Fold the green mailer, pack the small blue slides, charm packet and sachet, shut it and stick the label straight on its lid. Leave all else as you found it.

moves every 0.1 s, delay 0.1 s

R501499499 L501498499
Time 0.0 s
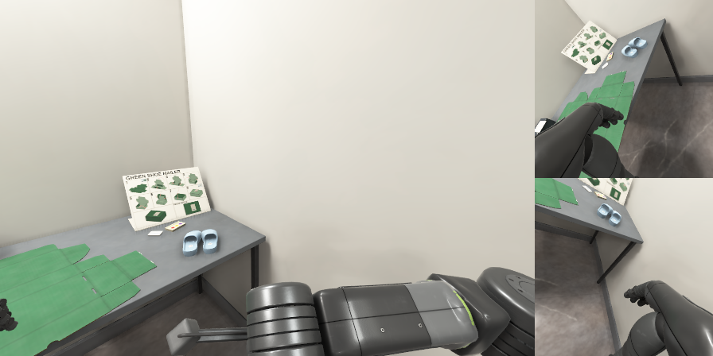C515 R499598319500600500494500600096t515488623i521606624m504606625r487607622l472604602e578560306 L387589313500600500507500400096t515512623i521394624m504394625r487393622l472396602e367588232 E496505

E509504
E533513
L501499499 E567527
E601541
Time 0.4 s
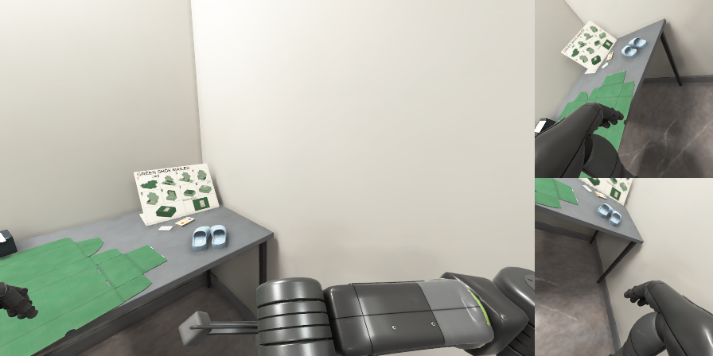C515 R502598319500600500497500600096t515488623i521606624m504606625r487607622l472604602e581560303 L390589317500600500503500400096t515512623i521394624m504394625r487393622l472396602e367588236 E498506

E627552
E639556
E635555
E616547
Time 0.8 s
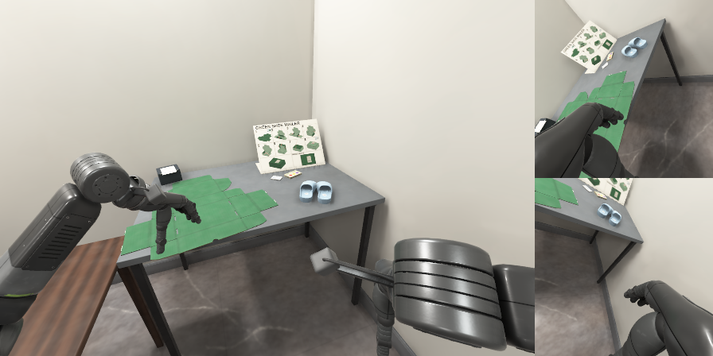C527 R547594305500600499548500588096t515488623i521606624m504606625r487607622l472604602e608556252 L450584361500600500452500412096t515512623i521394624m504394625r487393622l472396602e389584303 E529519

E584534
hold
hold
hold
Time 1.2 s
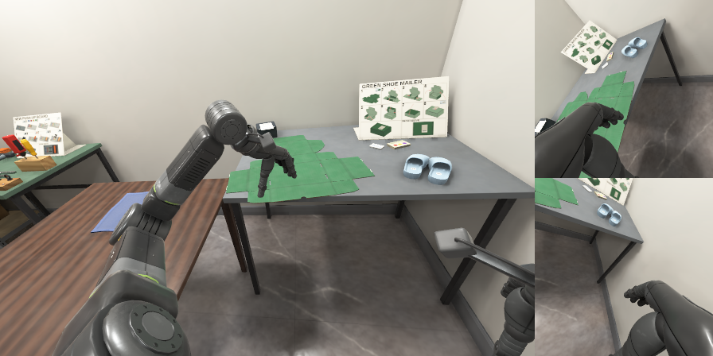C533 R571592285500600499575500566096t515488623i521606624m504606625r487607622l472604602e609554214 L498582371500600500425500434096t515512623i521394624m504394625r487393622l472396602e421582336 E549527

hold
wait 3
R500497499 L500497498
R499491498e498489498 L500491498e497490499
R499483498501500499500e496478495 L499483498501500499500e494480497
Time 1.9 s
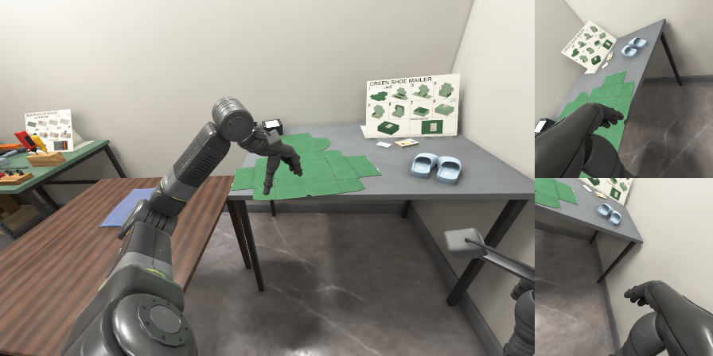C533 R572591284500600499576500565096t515488623i521606624m504606625r487607622l472604602e609553213 L500582371500600500424500435096t515512623i521394624m504394625r487393622l472396602e423581338 E550527

R499476498e494471493 L498475498e493472496
R499473498e493469493 L499472497e496470498
R500472498e493469494 L500470498e500471499
R501475499e494472494 L501475499e500475498
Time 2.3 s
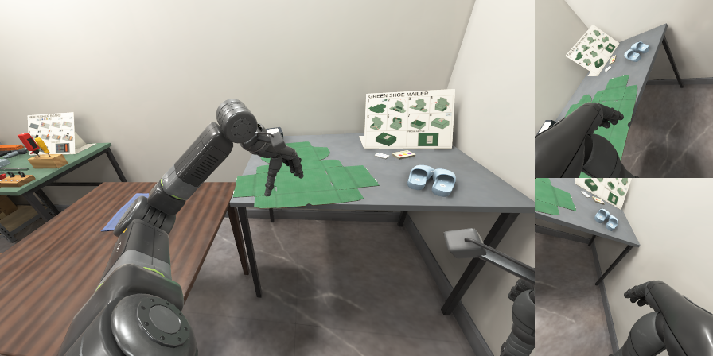C532 R575591287501600500576499565096t515488623i521606624m504606625r487607622l472604602e611551213 L504581373501600501424501435096t515512623i521394624m504394625r487393622l472396602e425579340 E550527

R501477499e494473495 L501477500e499476498
R500479499e495475496 L501479499e499477498
R500480499e495477496 L500479499e500479498
R500479499e495477496 L500478499e500479498
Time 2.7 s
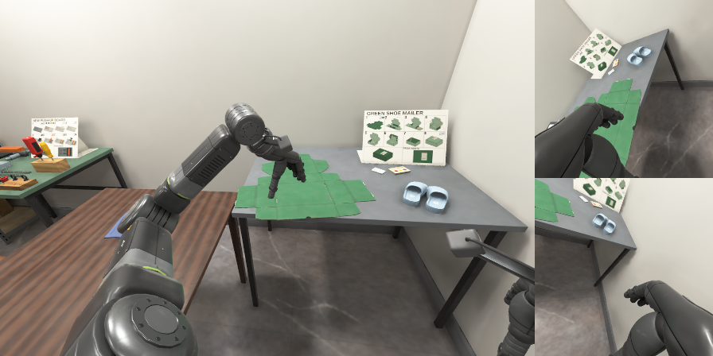C530 R579591290501600500576499564096t515488623i521606624m504606625r487607622l472604602e612548213 L508582377501600500424501435096t515512623i521394624m504394625r487393622l472396602e429578343 E550527

R500478499e495475496 L500477499e500477498
R500478499e496475497 L500477499e500476498
R501478499e496475497 L501478499500500501500e500476498
R501481499500500501500e497477497 L501481499e498477498
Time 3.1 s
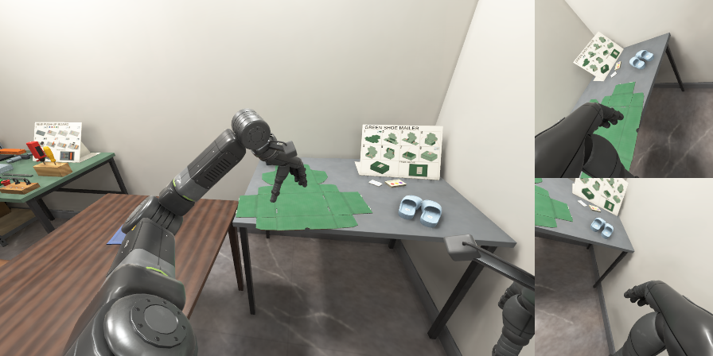C529 R583593293501600500576499564096t515488623i521606624m504606625r487607622l472604602e614550215 L512583380501600500424501435096t515512623i521394624m504394625r487393622l472396602e433580345 E550527

R500486499e497480498 L501486499e497480497
Le495490497
hold
hold
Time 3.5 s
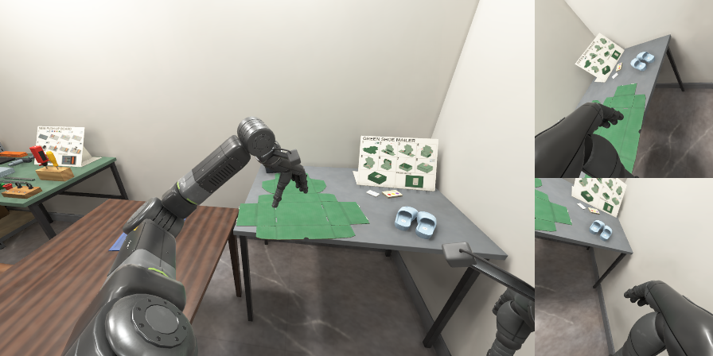C528 R586596295500600500577500564096t515488623i521606624m504606625r487607622l472604602e615551216 L515587382500600500424500436096t515512623i521394624m504394625r487393622l472396602e434581346 E550527

R500497499500500500500
hold
hold
B503500502
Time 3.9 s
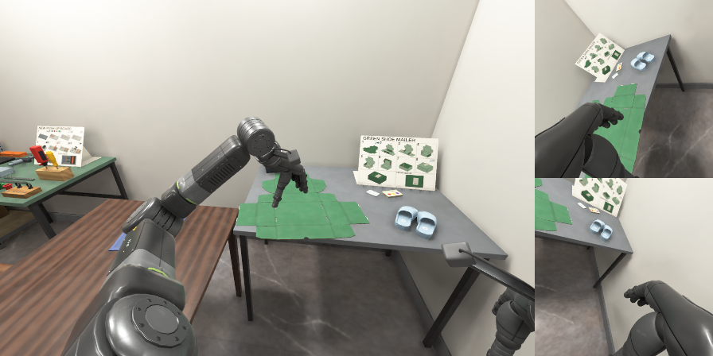C528 R585596295500600500577500564096t515488623i521606624m504606625r487607622l472604602e615551215 L515586382500600500424500435096t515512623i521394624m504394625r487393622l472396602e434581346 E550527

B509500507
B517500513
B524501519
B531501525
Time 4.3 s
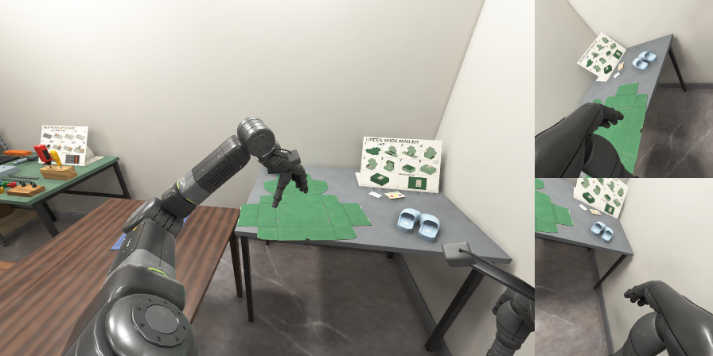C528 R586595295500600500577500564096t515488623i521606624m504606625r487607622l472604602e616551217 L515586382500600500424500436096t515512623i521394624m504394625r487393622l472396602e435581347 E550527

B538501530
B544502535
B549502539
B554503543
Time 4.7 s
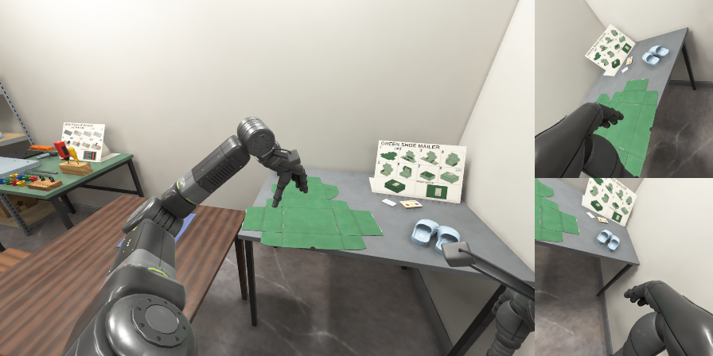C528 R585595295500600500577500564096t515488623i521606624m504606625r487607622l472604602e615550216 L515586382500600500424500436096t515512623i521394624m504394625r487393622l472396602e435581347 E550527

B558503546
B562504549
B565503552
R501499499 B568504554
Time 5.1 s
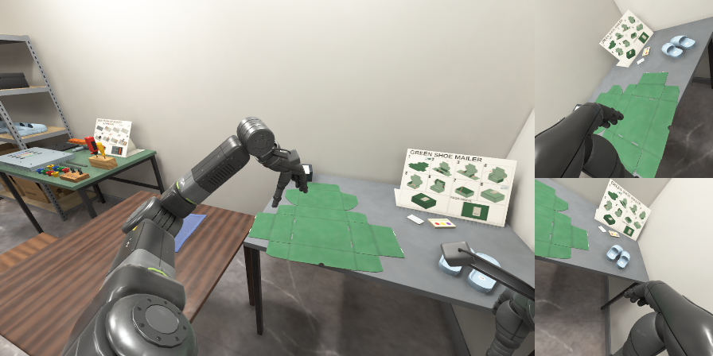C528 R585595295500600500577500564096t515488623i521606624m504606625r487607622l472604602e615550216 L514586382500600500424500436096t515512623i521394624m504394625r487393622l472396602e434581347 E550527

B568504554
B568504553
B568504554
B567504554
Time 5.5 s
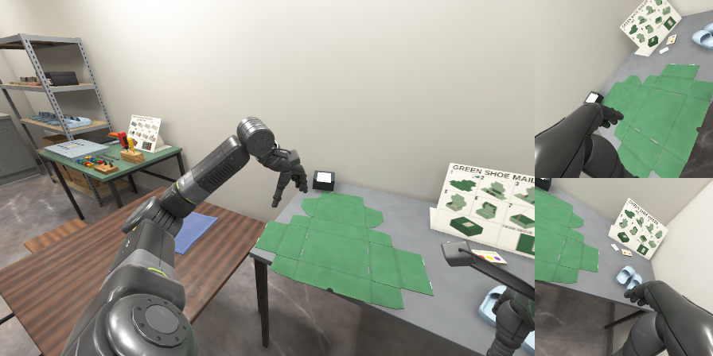C528 R585596295500600500577501564096t515488623i521606624m504606625r487607622l472604602e615550216 L514586382500600500424500435096t515512623i521394624m504394625r487393622l472396602e434581346 E550527

B564503551
B561503548
B558503547
B553503542
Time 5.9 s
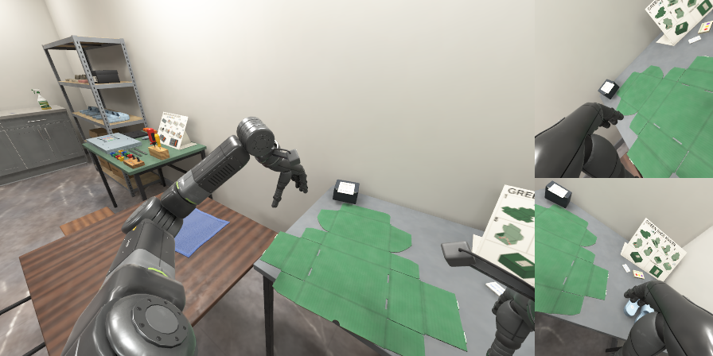C528 R585595295500600500577500564096t515488623i521606624m504606625r487607622l472604602e615550216 L514586382500600500424500435096t515512623i521394624m504394625r487393622l472396602e434581346 E550527

B548502538
B543502534
B537501530
B530501524
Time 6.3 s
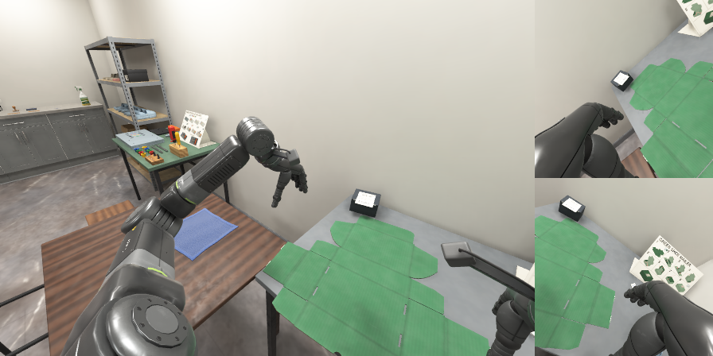C529 R585596295500600499577501564096t515488623i521606624m504606625r487607622l472604602e614550215 L514586382500600500424500435096t515512623i521394624m504394625r487393622l472396602e433581346 E550527

B523501518
B516500513
L499498498 B509500507
hold
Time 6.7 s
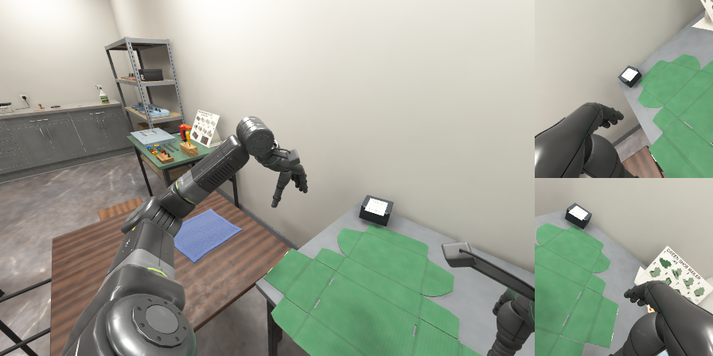C529 R585596295500600500577501564096t515488623i521606624m504606625r487607622l472604602e615550216 L514586382500600500424500435096t515512623i521394624m504394625r487393622l472396602e433581346 E550527

hold
hold
hold
hold
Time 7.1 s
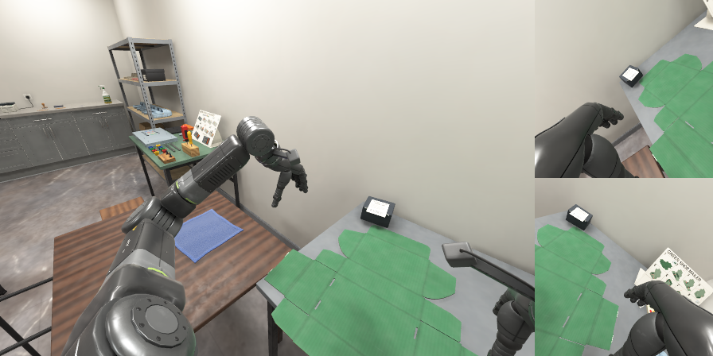C528 R585595295500600500577500564096t515488623i521606624m504606625r487607622l472604602e615550216 L514586382500600500424500436096t515512623i521394624m504394625r487393622l472396602e434581346 E550527

E497502
E480516
E451540
E420565
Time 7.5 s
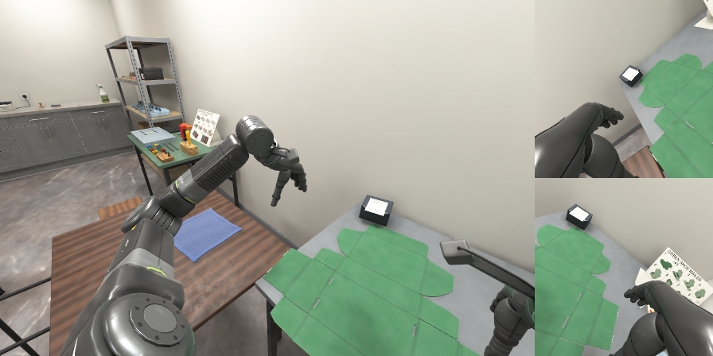C529 R584595296500600500575500566096t515488623i521606624m504606625r487607622l472604602e615550217 L512586382500600500425500434096t515512623i521394624m504394625r487393622l472396602e432581345 E549528

E400581
E402579
E427559
hold
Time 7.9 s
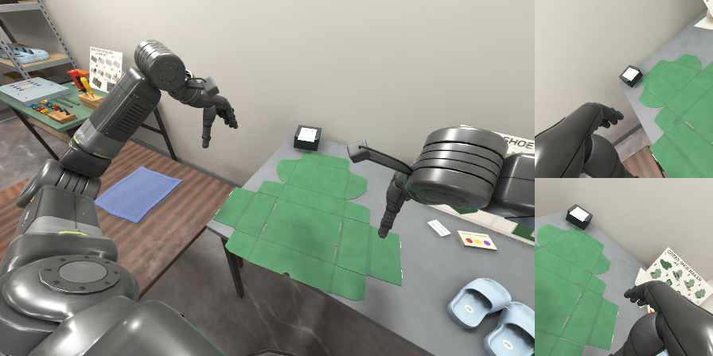C543 R561590320500600500552500585096t515488623i521606624m504606625r487607622l472604602e614545254 L466581380500600500448500415096t515512623i521394624m504394625r487393622l472396602e401576321 E532542

hold
hold
hold
hold
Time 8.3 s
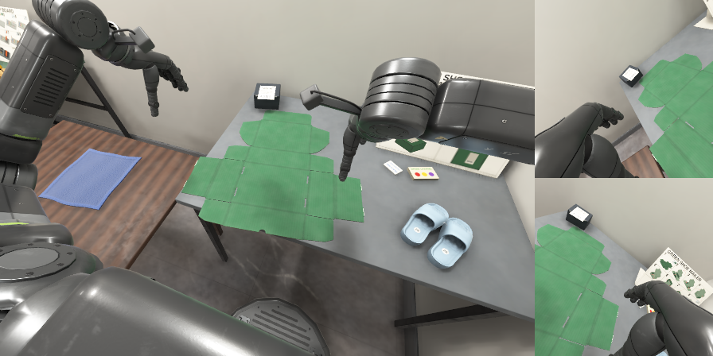C553 R542587332500600500535500594096t515488623i521606624m504606625r487607622l472604602e607542277 L437578372500600500466500406096t515512623i521394624m504394625r487393622l472396602e385573301 E521551

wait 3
R499501498499500502500
R497505496497499504500
R494510495495498506500e503506499
R491514494494498509500e504506498
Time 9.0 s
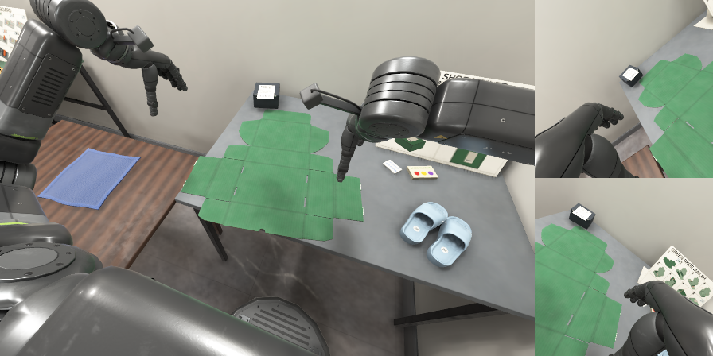C553 R540589331496600497534504594096t515488623i521606624m504606625r487607622l472604602e607543277 L437578372500600500466500406096t515512623i521394624m504394625r487393622l472396602e385573301 E520551

R487516492492498512500e504507498
R484517489490498515500e504511498
R481518488489498519500e506513496
R478518486488499522500e507517495
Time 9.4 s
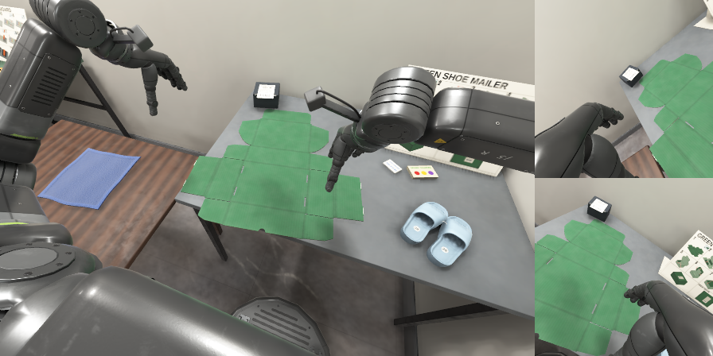C553 R534595327479596484528522593096t515488623i521606624m504606625r487607622l472604602e608546276 L437578372500600500466500406096t515512623i521394624m504394625r487393622l472396602e385572301 E520551

R475516486487500525500e508519494
R473513486486502528500e508520493
R473508489485504531500e508520492
R473503492485507533500e508522491
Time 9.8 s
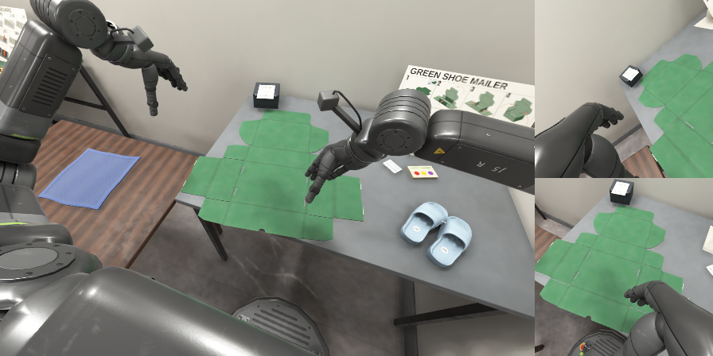C553 R523601322451581469518544588096t515488623i521606624m504606625r487607622l472604602e611553274 L437578372500600500466500406096t515512623i521394624m504394625r487393622l472396602e385573301 E520551

R476498497485511535500e509523489
R480493503485515537500e509525487
R489490513485519538500e509526485
R498489522485523538500e508526484
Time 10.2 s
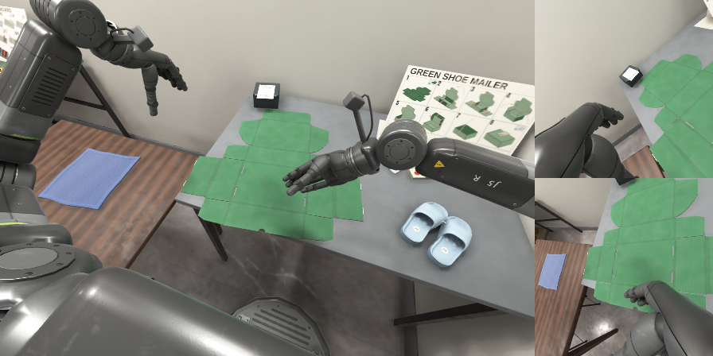C553 R510599321412534467499569572096t515488623i521606624m504606625r487607622l472604602e615563270 L437578372500600500466500406096t515512623i521394624m504394625r487393622l472396602e385573301 E520551

R509490532485528537500e507525484
R521494540484533535500e506525483
R532499547483537534500e505525484
R541503549482539533500e502523486
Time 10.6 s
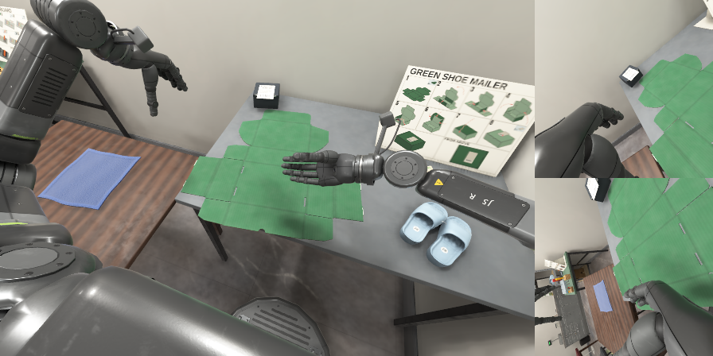C553 R514594337402481505487581558096t515488623i521606624m504606625r487607622l472604602e618573263 L437578372500600500466500406096t515512623i521394624m504394625r487393622l472396602e385573301 E520551

R547508550481541533500
R548508548481540534500
R544507545480540537500e488522503
R536500542481538542500e481523511
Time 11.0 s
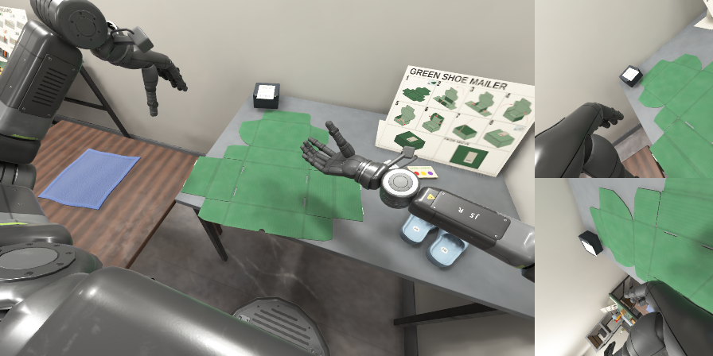C553 R534596360439451562476586545096t515488623i521606624m504606625r487607622l472604602e617582259 L437578372500600500466500406096t515512623i521394624m504394625r487393622l472396602e385573301 E520551

R524492537482535547500e474521518
R514485531485532553500e468519523
R507483525487529557500e464517525
R506487518489527557500e464515523
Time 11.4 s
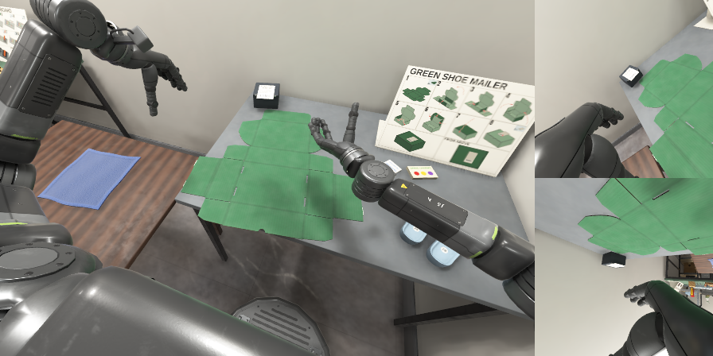C553 R547593376512454588442569544096t515488623i521606624m504606625r487607622l472604602e608591265 L437578372500600500466500406096t515512623i521394624m504394625r487393622l472396602e385573301 E520551

R508493513490526557500e465512521
R513504508489527557500e468511516
R519515503487528557500e473510512
R524526498485529556500e478509508
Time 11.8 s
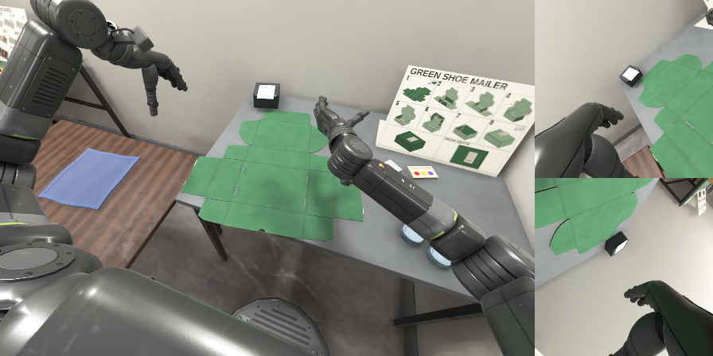C553 R553595381565503576425521563096t515488623i521606624m504606625r487607622l472604602e594596273 L437578372500600500466500406096t515512623i521394624m504394625r487393622l472396602e385573301 E520551

R527536493483530554500e483508504
R526540488482530550500e488507501
R523541484482529546500e493507499
R518536482483526541500e496506498
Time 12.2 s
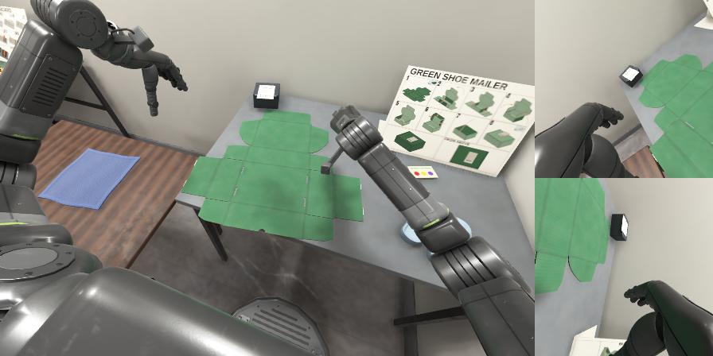C553 R564613377562569538454493588096t515488623i521606624m504606625r487607622l472604602e587600275 L437578372500600500466500406096t515512623i521394624m504394625r487393622l472396602e385573301 E520551

R514530481485523536500e498505497
R510525482486520530500e499504497
R508520484488518525500e500503498
R505515486489515522500e500502498
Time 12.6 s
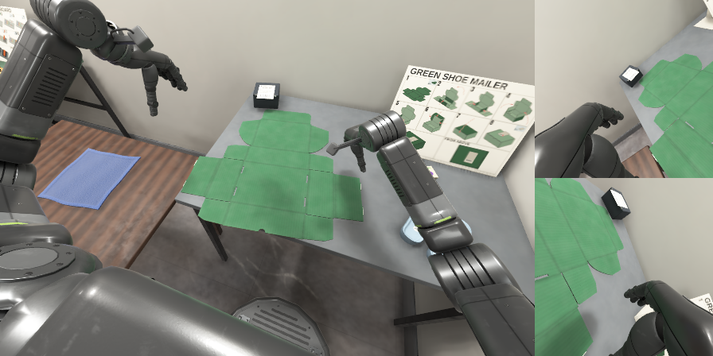C553 R567627369528596504487500599096t515488623i521606624m504606625r487607622l472604602e587602273 L437578372500600500466500406096t515512623i521394624m504394625r487393622l472396602e385572301 E520551

R503511488491512518500e500502498
R502507490493509514500e500502498
R502505492495507509500e500501499
R501501495498504506500
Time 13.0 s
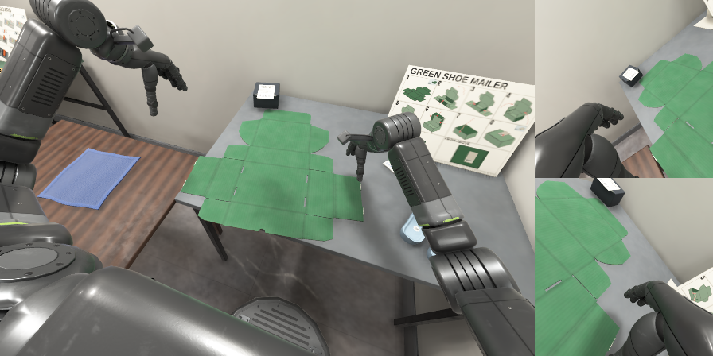C553 R567631364503599489502511599096t515488623i521606624m504606625r487607622l472604602e587603272 L437578372500600500466500406096t515512623i521394624m504394625r487393622l472396602e385572301 E520551

hold
hold
R501499499
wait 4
R501498498
hold
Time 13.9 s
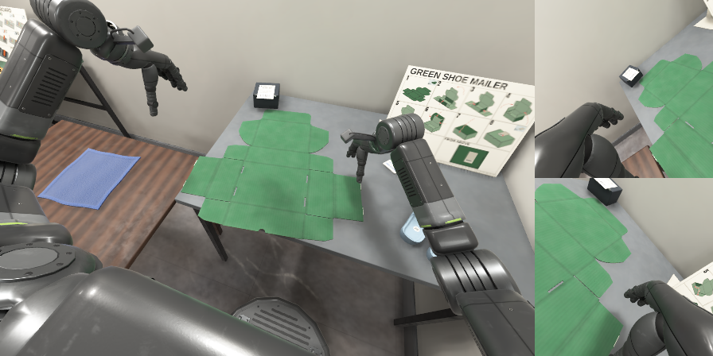C553 R567632363499599488504512599096t515488623i521606624m504606625r487607622l472604602e587604272 L437578372500600500466500406096t515512623i521394624m504394625r487393622l472396602e385572301 E520551

hold
hold
Le502505501
Le509514506
Le516523510
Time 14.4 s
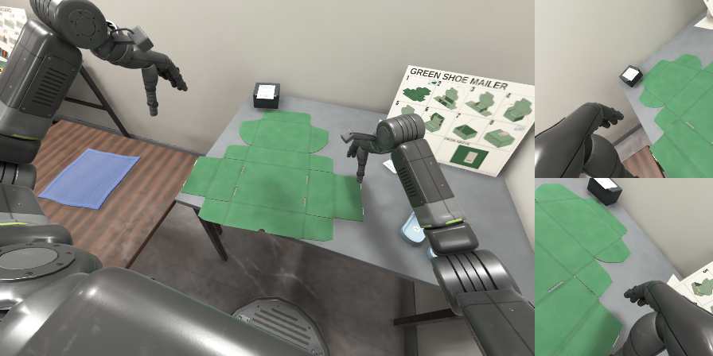C553 R568632363499599488504512599096t515488623i521606624m504606625r487607622l472604602e587604272 L437578372500600500466500406096t515512623i521394624m504394625r487393622l472396602e385573301 E520551

Le522527513
Le524527513
Le527525514
Le521518510
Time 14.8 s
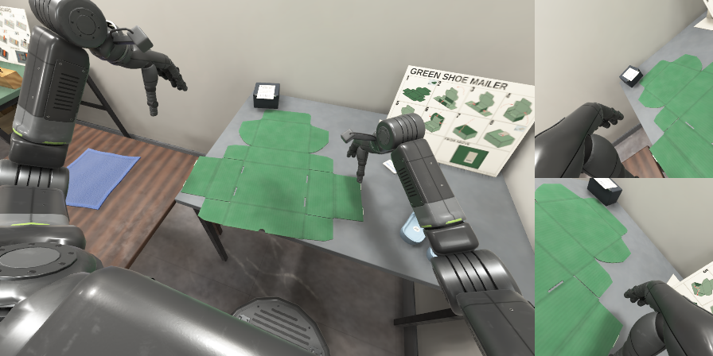C553 R568632363499599488504512599096t515488623i521606624m504606625r487607622l472604602e587604272 L437578372500600500466500406096t515512623i521394624m504394625r487393622l472396602e393583306 E520551

hold
hold
R500500498 L501501499500499501500m500501500r500501500
R500503498i500498501r500495500l500497502 L505518503498495500500t500496501i500505501m500505500r500505500l500503502e491499493
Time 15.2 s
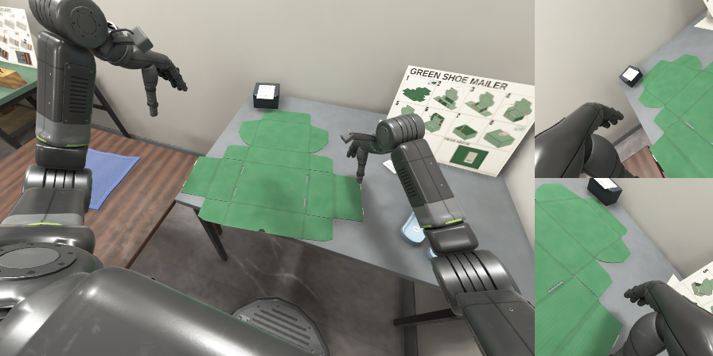C553 R567632363499599488504512599096t515488623i521606624m504606625r487607622l472604602e587604272 L437578372500600500466500406096t515512623i521394624m504394625r487393622l472396602e398588308 E520551

R501507499t500511503i500494502m500497501 L510536508497490500500e485498487
R501509500499500500500t500502501i500498501m500498500r500499500l500499501 L512547511496488500500t500496501i500505501m500505500r500505500l500503502e493505489
R500508500t500506502i500495501m500498500r500499500l500499500 L512548512496487500500t500494500i500505500m500505500r500505500l500504502
R500509499t500520503i500488502m500493500 L513548512496487500500t500494501i500502500m500501500l500504502
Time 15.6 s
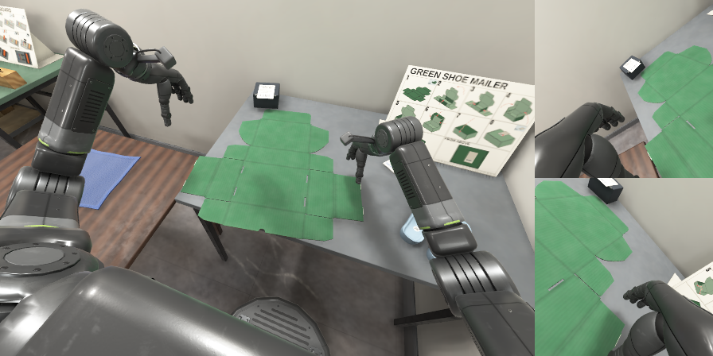C553 R568634363499599488504512599096t515493624i521602625m504605626r488602622l472602604e587604271 L439588374500600497475497403095t515508624i521399625m504398625r488398622l472398604e395588305 E520551

R501510499t500499500i500502500m500501500r500499500 L513549511496487501500t500480502i500509501m500505500r500503500
R501509499t500510501i500501500m500497500 L512547511496487501500t500496501i500502500m500502500
R500508499t500488497i500510497m500501499 L512547511496487500500t500485501i500509501m500505500
R500509499t500492498 L512547511496487500500t500509498i500496499m500499500
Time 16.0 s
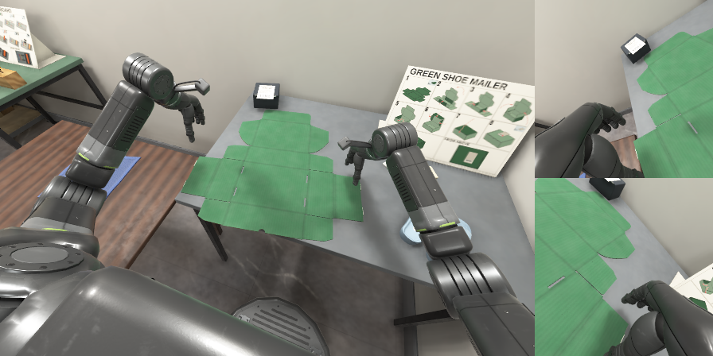C553 R567639363500599487504513599084t515500626i521596627m504602626r488602622l473598606e586606271 L445611380501599489495489401073t515494626i521407626m504404625r488403622l472402606e401596305 E520551

R500509500m500501500 L512548511496487501500m500499500
R501509500 L511546511496488501500
R501510499 L511545510497489500500
R500513499 L509539507498491500500
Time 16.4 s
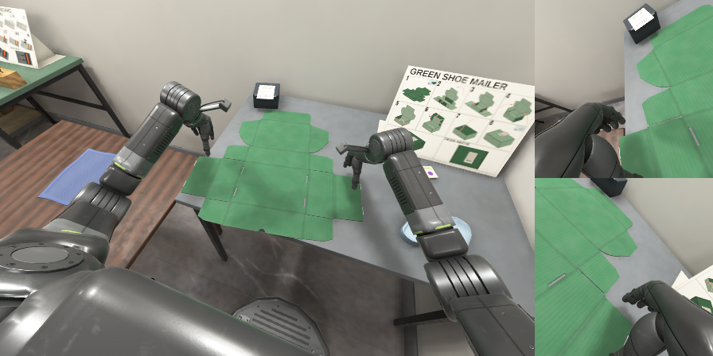C553 R567643363499599487504513599091t515493624i521597627m504602625r488602622l473598606e585607270 L449631385503598483513483402083t515501624i521404625m504403625r488403622l472403606e410604306 E520551

R500514499 L506533504499494501500
R500515499 L503528503499496501500
R500515499 L503526502499496500500
R500510499 L503516501
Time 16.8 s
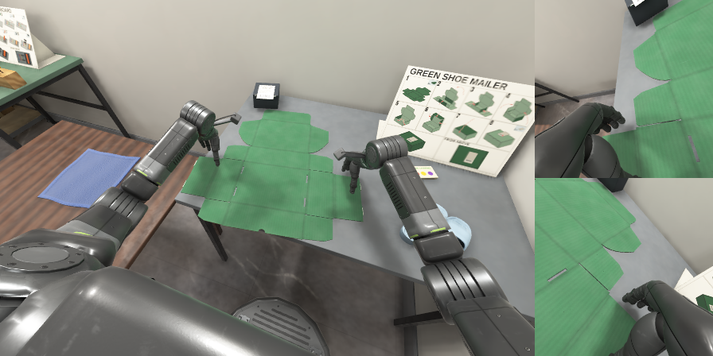C553 R567649363499599487504513599092t515492624i521597627m504602625r488602622l473598606e584608269 L452646388504598480523480405084t515503624i521403625m504403625r488403622l472403606e416608306 E520551

hold
hold
hold
hold
hold
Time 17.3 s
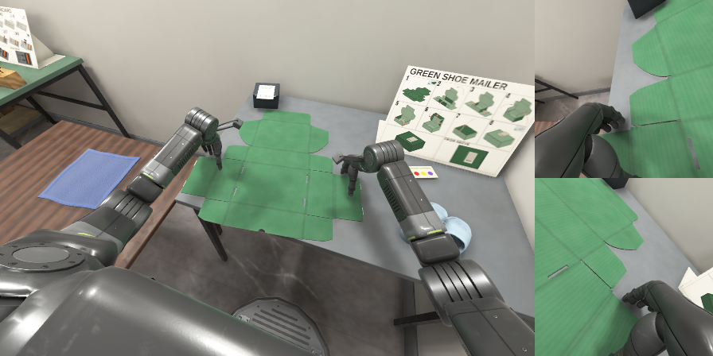C553 R567652363499599487504513599092t515492624i521597627m504602625r488602622l473598606e583609269 L452651388505598480525479405084t515503624i521403625m504403625r488403622l472403606e418609306 E520551

L501497499
hold
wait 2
R500500498
R501502499 L501501499
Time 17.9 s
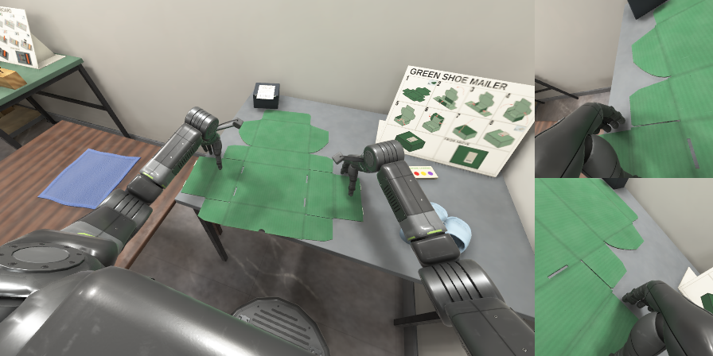C553 R567652363499599487504513599092t515492624i521597627m504602625r488602622l473598606e583609269 L452650388505598480525479405084t515503624i521403625m504403625r488403622l472403606e418609306 E520551

R501504499 L501503499
R501504499 L501505498
R500504499 L500505499
R500504499 L500505499
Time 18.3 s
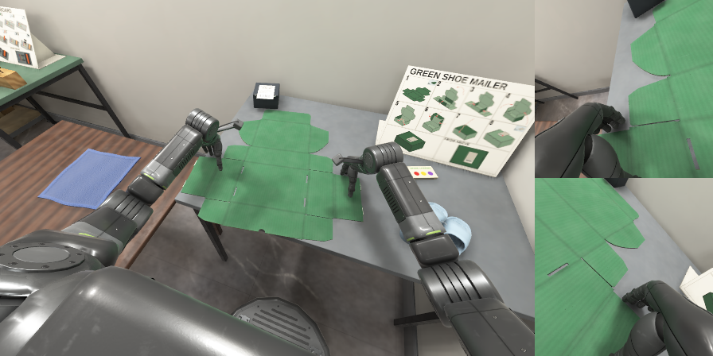C553 R567654363499599487504513599092t515492624i521597627m504602625r488602622l473598606e583609269 L452652388505598480525479405084t515503624i521403625m504403625r488403622l472403606e418610305 E520551

R500505499i500505498 L501504499
R501499499i501506498 L501497499
R501498498
Ri500504498
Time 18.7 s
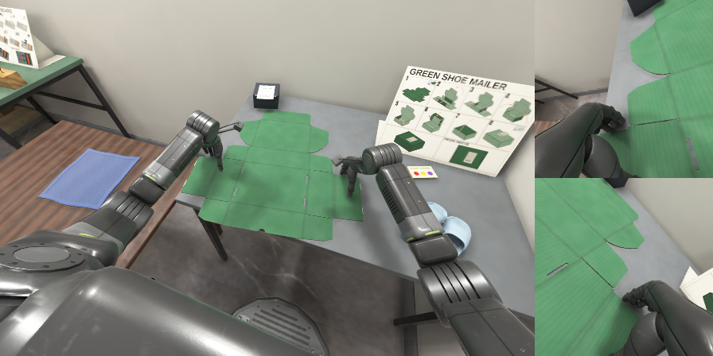C553 R567654364500599488504512599092t515492624i521598627m504602625r488602622l473598606e583609269 L453653388505598480525479405084t515503624i521403625m504403625r488403622l472403606e419610306 E520551

hold
R500499498 L500498498
hold
R500499497 L501499497
